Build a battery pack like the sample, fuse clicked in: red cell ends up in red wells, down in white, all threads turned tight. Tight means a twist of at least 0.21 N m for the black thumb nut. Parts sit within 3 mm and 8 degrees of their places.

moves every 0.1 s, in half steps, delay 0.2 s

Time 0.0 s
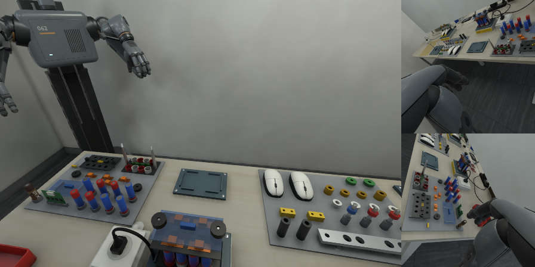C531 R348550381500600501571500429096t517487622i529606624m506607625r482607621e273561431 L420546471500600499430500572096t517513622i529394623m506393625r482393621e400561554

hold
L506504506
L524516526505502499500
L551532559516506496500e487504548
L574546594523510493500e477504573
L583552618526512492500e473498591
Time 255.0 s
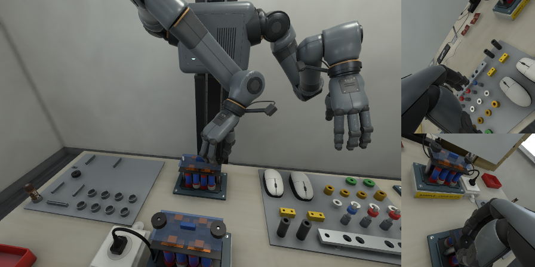C531 R509585352500600501416501445028t516523624i525567624m506567624r486543556e463477385 L586560351528596509523485596096t517513622i529394623m506393625r482393621e610560437

Rm500502500r500497506
Rr500498507
Ri500501501r500499505
R502500501501500503500t501501500r500500504
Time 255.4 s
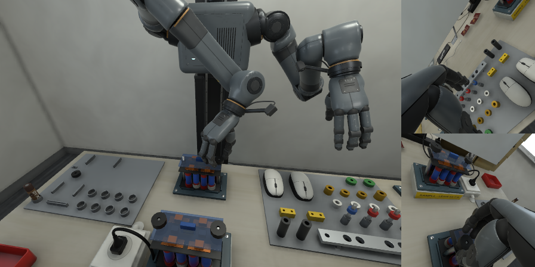C531 R509585352500600501416501445031t516522624i526569624m506570624r487541561e463477385 L586560351528596509523485596096t517513622i529394623m506393625r482393621e610560437

R502498501r500500503
R502498501500484500500
R500498500500462500500
R500500500500436500500e477472507
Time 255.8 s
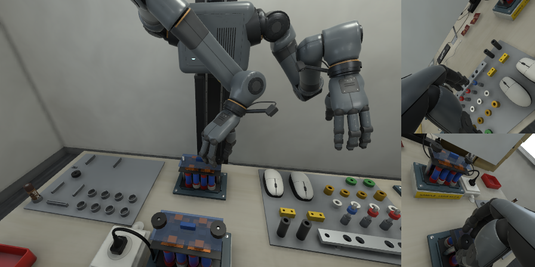C531 R509585352499600502417500444031t517523624i526570625m506570624r487540566e463477385 L586560351528596509523485596096t517513622i529394623m506393625r482393621e610560437

R500500500500412500500
R501500503500398500500e448466513
R501500503501396498500
R498500503503396499500e407500511
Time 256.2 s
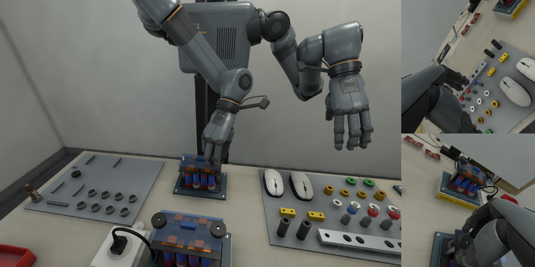C531 R509585352499600501458501409031t517523624i526570625m506570624r487540567e456470387 L586560351527596509523485596096t517513622i529394623m506393625r482393621e610560437

R498500503501396498500
R497500501501394498500
R497500501501394498500
R499500502501396498500
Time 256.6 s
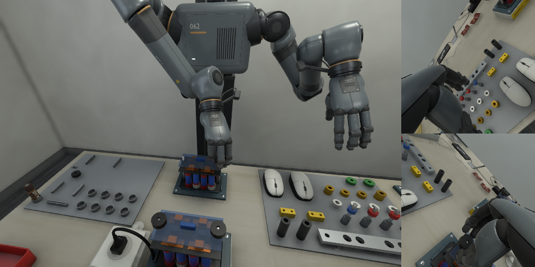C531 R509585353499600502535502406031t517523624i526570625m506570624r487540567e437471389 L586560351527596509523485596096t517513622i529394623m506393625r482393621e610560437

R498500499501398498500
R497500498503402499500
R497500498503412499500e490536494
R498500499501444498500
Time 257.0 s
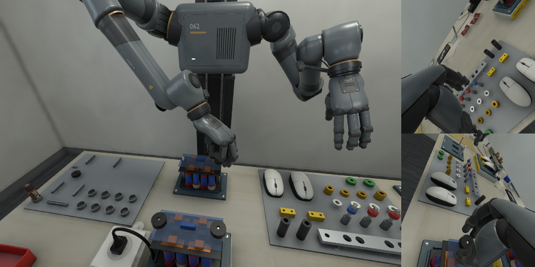C531 R509584354499600501591502459031t517523624i526570625m506570624r487540567e429476391 L586560351527596509523485596096t517513622i529394623m506393625r482393621e610560437

hold
R500498500500496500500
hold
Rt500502500i500497500m500499501
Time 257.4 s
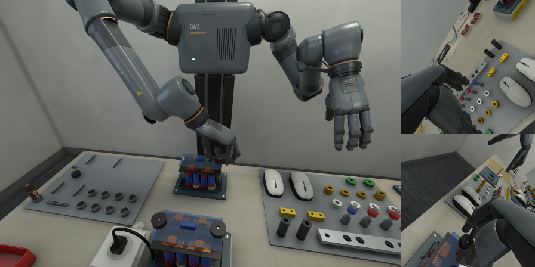C531 R509585354499600501600501491031t517523624i526570625m506570624r487540567e428480390 L586560351528596509523485596096t517513622i529394623m506393625r482393621e610560437

R501500498t500506500i499493500m500496501
R502500497501500498500m500495500
Rt500505500i499493500m500494500
Rt500500499i500498499m500494499
